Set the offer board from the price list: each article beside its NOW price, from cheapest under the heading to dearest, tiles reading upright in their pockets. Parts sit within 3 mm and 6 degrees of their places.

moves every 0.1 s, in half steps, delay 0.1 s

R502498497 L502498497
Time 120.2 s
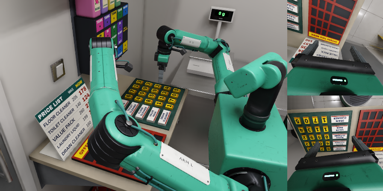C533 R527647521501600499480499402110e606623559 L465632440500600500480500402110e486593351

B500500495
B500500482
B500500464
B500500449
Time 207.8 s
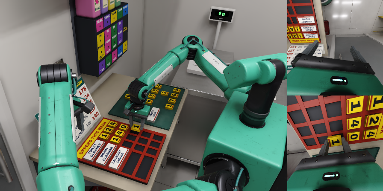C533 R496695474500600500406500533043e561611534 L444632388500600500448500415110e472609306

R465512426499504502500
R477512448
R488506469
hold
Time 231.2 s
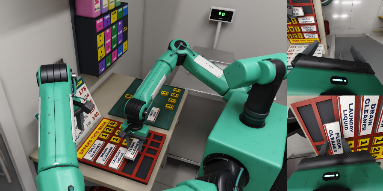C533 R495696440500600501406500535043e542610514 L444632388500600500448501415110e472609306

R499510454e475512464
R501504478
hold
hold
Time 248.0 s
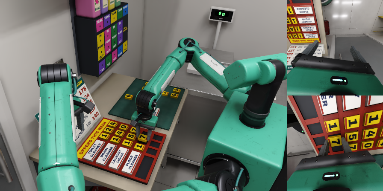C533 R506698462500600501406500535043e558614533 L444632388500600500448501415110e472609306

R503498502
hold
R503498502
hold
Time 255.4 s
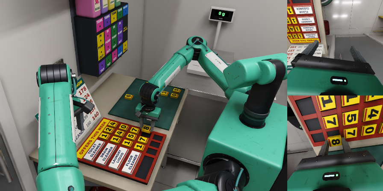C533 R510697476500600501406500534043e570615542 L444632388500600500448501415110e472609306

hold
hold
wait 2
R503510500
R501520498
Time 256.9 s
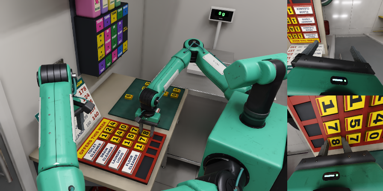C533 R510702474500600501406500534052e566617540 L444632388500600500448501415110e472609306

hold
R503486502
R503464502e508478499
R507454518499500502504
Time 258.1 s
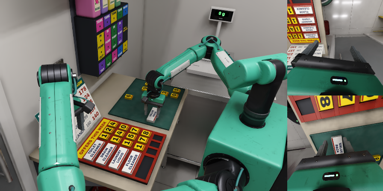C533 R518695503500600500406500533053e593617552 L444632388500600500448501415110e473610306

R515516554
R508512529
R504504511
hold
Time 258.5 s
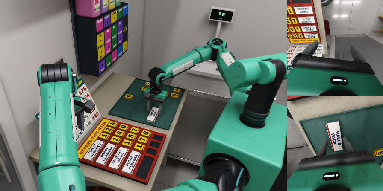C533 R521698515500600500406500533053e601621555 L444632388500600500448500415110e472610306

hold
hold
R502516501500498500500
R500532500
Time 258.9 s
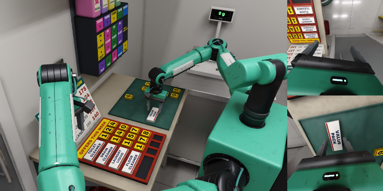C533 R521698515500600500406500533053e602621555 L444632388500600500448500415110e472610306

R501532498
R503520500
R503510500
Re494496498
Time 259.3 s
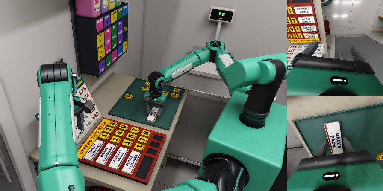C533 R521704515500600500405500532053e600623556 L444632388500600500448500415110e472610306

hold
hold
hold
R502498501500500500460
R502498501500500500460
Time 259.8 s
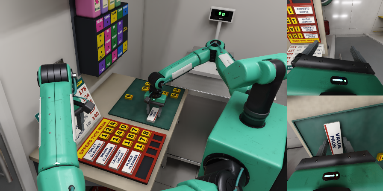C533 R521704515500600500405500532053e600623556 L444632388500600500448500415110e472609306

R503498500502500501460
R501498498502500501490
R501486498500500500490
R503462500500500500490
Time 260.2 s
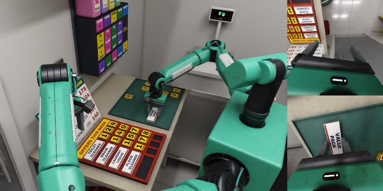C533 R521704515500600501405500532043e600623555 L444632388500600500448500415110e472609306

R500450483
R497458448
R492474417
R488484399e430474473
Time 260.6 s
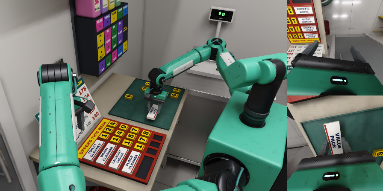C533 R521697511500600501405500533043e599619554 L444632388500600500448500415110e472609306

R487490390e421478468
R488492389e418480463
R491494388497502500500e418484459
R492496391e419486454
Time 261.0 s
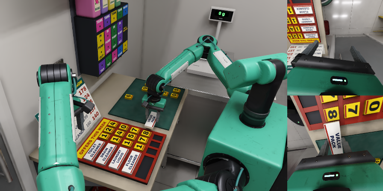C533 R517694489500600501405500533043e583614548 L444632388500600500448500415110e472609306

R490496390e415488446
R490498390e414490441
R489502392e415492434
R489502392
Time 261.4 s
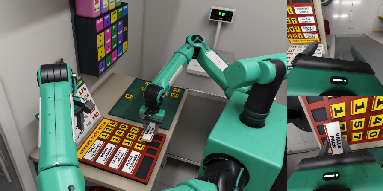C533 R514694466500600501406500533043e565611537 L444632388500600500448500415110e472609306

R489504392
R492506391
R491508396500502500500
R492510401e438506419
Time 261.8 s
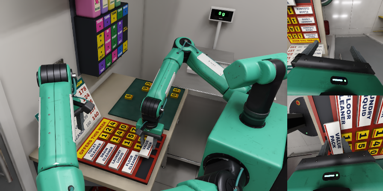C533 R510695443500600501406500533043e548610522 L444632388500600500448500415110e472609306

R494512418e452506431
R496510442e467508450
R498508469e482508474
R501502488
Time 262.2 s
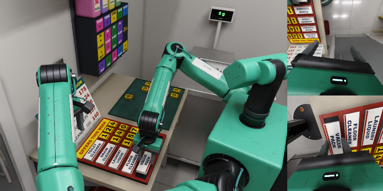C533 R508697425500600501406500534043e537611507 L444632388500600500448501415110e472609306

hold
hold
hold
hold
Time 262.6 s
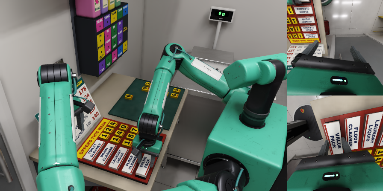C533 R508698424500600501406500534043e537611506 L444632388500600500448501415110e472609306

R502500501
hold
hold
R503498502
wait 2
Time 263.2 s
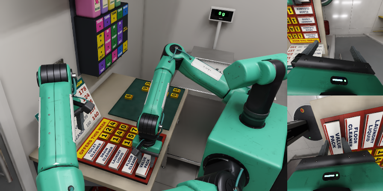C533 R508698424500600501406500534043e537612506 L444632388500600500448501415110e472609306

R500508500
R500518500
R500520500
R503516500
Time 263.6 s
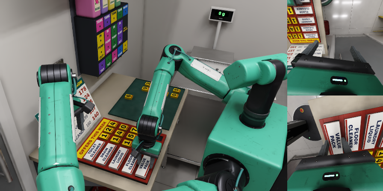C533 R508701424500600501406500534043e536613505 L444632388500600500448501415110e472609306

R503508500
hold
hold
hold
R502502501499500502510
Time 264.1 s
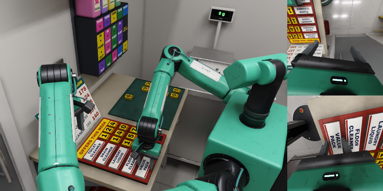C533 R507702424500600501406500534043e536614505 L444632388500600500448501415110e472609306

R503502502499500502506
R504500501
hold
R503484500
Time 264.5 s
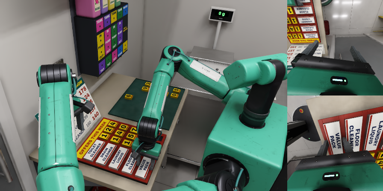C533 R507703424500600500406500534049e536614506 L444632388500600500448501415110e472609306

R502464501
R504456521500500500504
R509470554
R514484588
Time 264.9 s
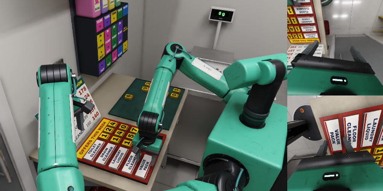C533 R508696427500600500406500534053e538611507 L444632388500600501448501415110e472609306

R515490606e562496584
R516492615e571496586
R518494613
R518494613
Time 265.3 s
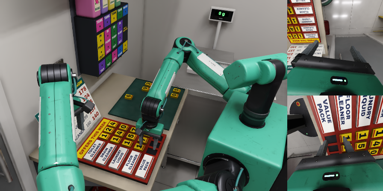C533 R511695449500600500406500534053e551610524 L444632388500600500448501415110e472609306

R515496614
R515496614
R516496615501502498500e584508558
R516496615e584508551
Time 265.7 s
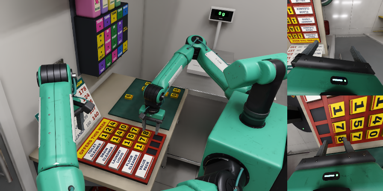C533 R515694472500600500406500534053e568613540 L444632388500600500448501415110e472609306

R515498614e585512546
R516498612502500501500
R516498612
R515498614
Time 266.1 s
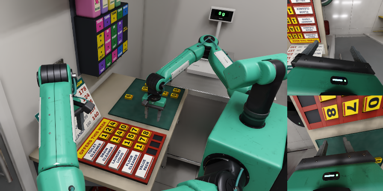C533 R518694496500600500406500535053e587615550 L444632388500600500448501415110e473610306

R516500612e569518524
R516500612e566514519
R515500614502502501500e561516516
R515500614e552518511
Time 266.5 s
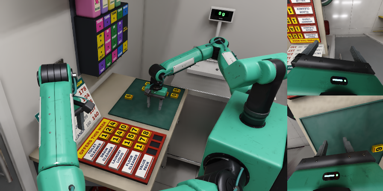C533 R521694520500600500406500535053e603619555 L444632388500600500448501415110e472609306

R518500613
R516500612
R515502614501502498500
R514502611
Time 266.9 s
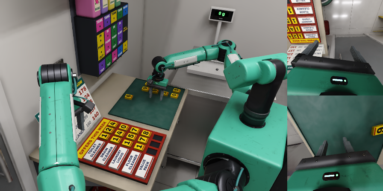C533 R525695544500600500407500536053e615623557 L444632388500600500448500415110e472609306

R514504611e516508502
R516504612502500501500e512504501
R516504612
R515506606
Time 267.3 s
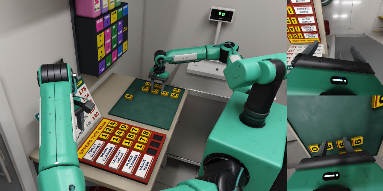C533 R529696567500600500407500536053e620625558 L444632388500600500448500415110e472609306

R513508600
R512508584
R510506560
R505502534
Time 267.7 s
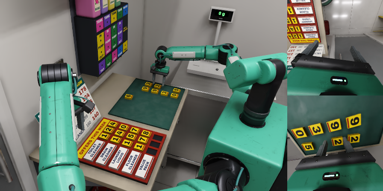C533 R532698587500600499407500536053e619628558 L444632388500600500448500415110e472609306

hold
R500498500
hold
R501496498500502500500
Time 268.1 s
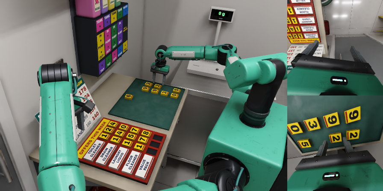C533 R532698590500600500407500536053e619629559 L444632388500600500448500415110e472609306

hold
hold
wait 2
R501498496
R499498494
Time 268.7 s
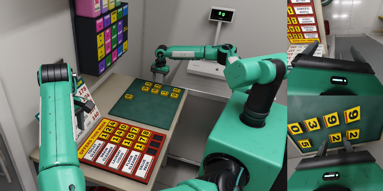C533 R532698590500600500407500537053e618629559 L444632388500600500448500415110e472609306

hold
hold
hold
R502516501
R502530501
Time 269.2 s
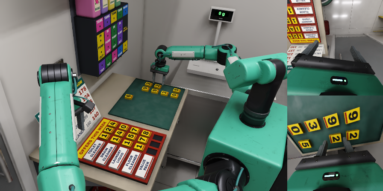C533 R532698589500600500407500537053e618629559 L444632388500600500448500415110e472609306

R502530501
R500520500
R501508498
R501502498
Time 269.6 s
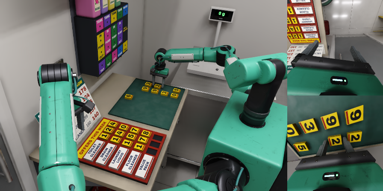C533 R532704590500600500407500537053e617631559 L444632388500600500448500415110e472609306

hold
R501498498500500500460
R501498498500500500460
R501498498500500500460
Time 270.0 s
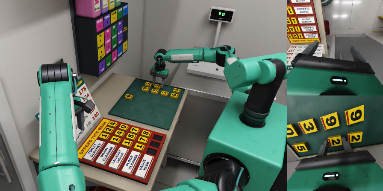C533 R532704590500600500407500537043e617631559 L444632388500600500448500415110e472609306

R501498498502500501490
R502494497502500501490
R502472497500500500490e497486498
R500452493e498476496
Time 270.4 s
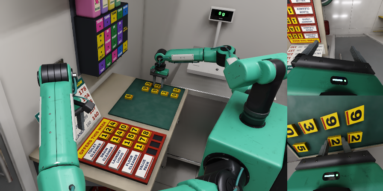C533 R532704590500600500407500537043e618631559 L444632388500600500448500415110e472609306

R498454463
R495470426
R493482400
R491486388
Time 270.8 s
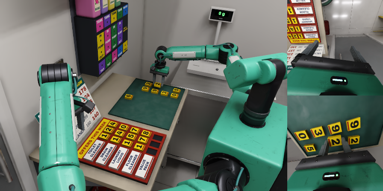C533 R530696580500600500407500537043e620627558 L444632388500600500448500415110e472609306

R494490385
R492490384500498500500e487488498
R490492383e478482496
R490494383e471482496
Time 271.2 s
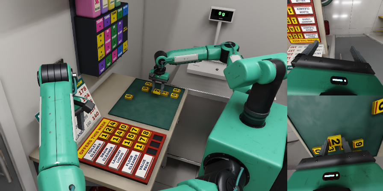C533 R528694556500600501407500536043e620625558 L444632388500600500448500415110e472609306

R493496382e468486496
R492496384e459486494
R490498383e450486493
R492498384e443484490
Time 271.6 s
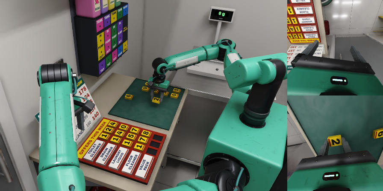C533 R525694532500600501407500536043e614622557 L444632388500600500448500415110e472609306

R492500384497498500500e440484487
R491500386e430484483
R492500384e426484479
R492500384e419484474
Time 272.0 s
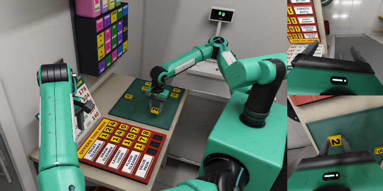C533 R522694508500600500407500536043e602618555 L444632388500600500448500415110e472609306

R492502384e414484468
R492502387e412484461
R492502384e410488457
R492504384e406490449
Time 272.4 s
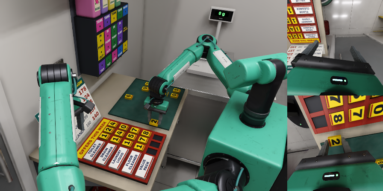C533 R520694484500600501407500536043e584614548 L444632388500600500448500415110e472609306

R494506385e406490442
R492508387498498499500e408494436
R492508394
R495508404
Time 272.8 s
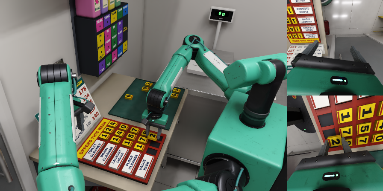C533 R517696460501600501406500535043e564611536 L444632388500600500448500415110e472609306

R497508428499500502500
R499508452
R501504476
hold
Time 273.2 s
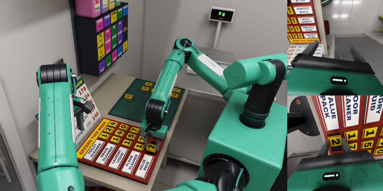C533 R515698446500600500406500535043e552612526 L444632388500600500448501415110e472609306

hold
hold
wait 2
R503498502
R504498505
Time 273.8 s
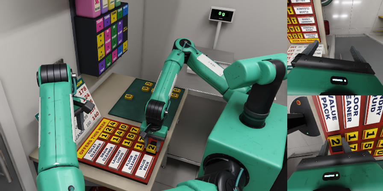C533 R515698446500600500406500535043e551612525 L444632388500600500448501415110e472609306

hold
hold
R503500500
hold
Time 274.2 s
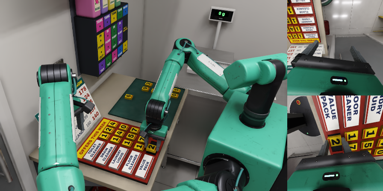C533 R515698446500600500406500535043e551612526 L444632388500600500448501415110e472609306

R503504500
R504514498500498500500
R506520499
R503520500
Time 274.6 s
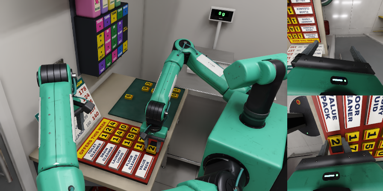C533 R516700446501600500406500534043e551613525 L444632388500600500448501415110e472609306

R502514501
hold
hold
R504502501500500500510
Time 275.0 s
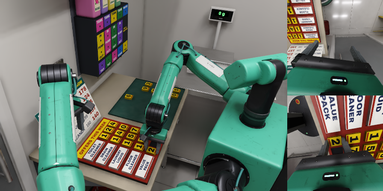C533 R516702446500600500406500534043e550614525 L444632388500600500448501415110e472609306

R504502501500500500506
hold
R502498501
R502486501
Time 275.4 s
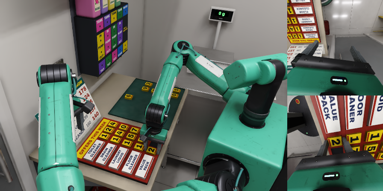C533 R516703446501600500406500534049e550615525 L444632388500600500448501415110e472609306

R502464501e510478503
R506456519499500502504e526474515
R513468552
R520482583500500500500
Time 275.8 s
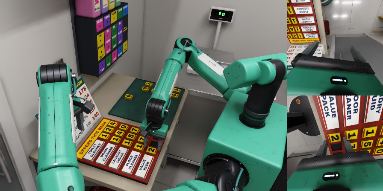C533 R516696448500600500406500534053e552611526 L444632388500600501448501415110e472609306

R522490601
R521492608
R521494608e592508561
R522494607e594508555
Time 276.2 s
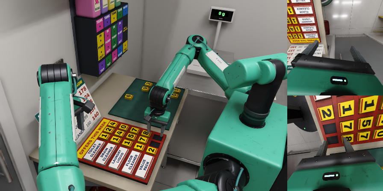C533 R521695469500600500406500534053e569612540 L444632388500600500448501415110e472609306

R522496607e594514551
R521496608e594518545
R523498610e591518536
R522498607
